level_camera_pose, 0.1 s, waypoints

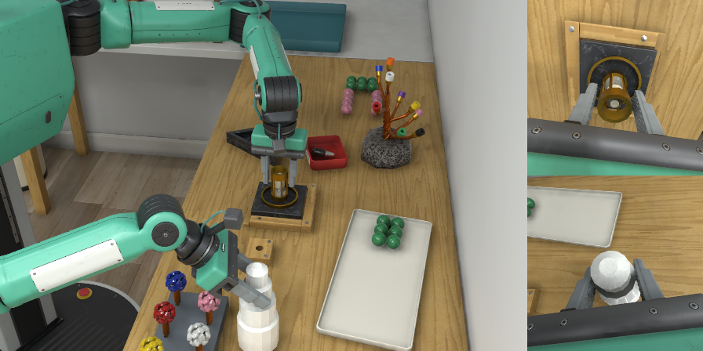R -15 787 780, 71 71 2, 4 0 -100, 48. L 23 841 1164, -1 100 0, -98 -1 21, 46. Camera 924, -1 58 81, 100 1 0
R496697445571571502504500400048 L506710541499600500402499521046

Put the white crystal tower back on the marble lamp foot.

R496696445571570502504500400037 L506710541500600500423500436046
